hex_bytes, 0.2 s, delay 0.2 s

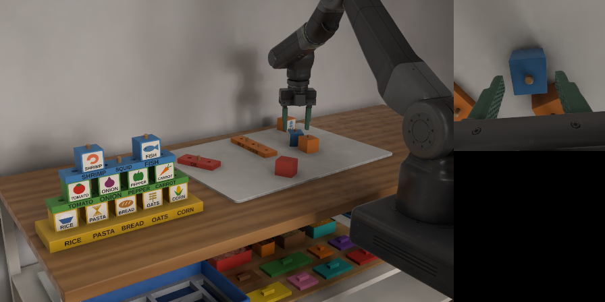R 226 471 1598, 0 100 0, 100 0 7, 60. Base. Camera 541, 0 33 94, 100 -1 0

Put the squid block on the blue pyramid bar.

7FE80186D800800800740800800800
